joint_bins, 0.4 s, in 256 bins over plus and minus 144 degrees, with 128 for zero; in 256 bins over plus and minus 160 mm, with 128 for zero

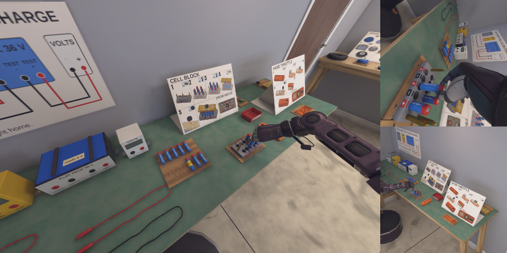R joints 71 58 -75 81 125 -63 -117, 544 -211 90, 51 25 -82, -42 91 1, 6, tips 14 27 105, 14 52 105, 6 38 53, -8 36 47, -18 36 43. Torso joints 652. Base. Camera 132 11 526, 70 12 -70, 17 -99 0

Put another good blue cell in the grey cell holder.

129 128 126 128 129 129 128 0 128 128 128 128 128 128 128 128 128 128 128 128 128 128 128 128 128 128 128
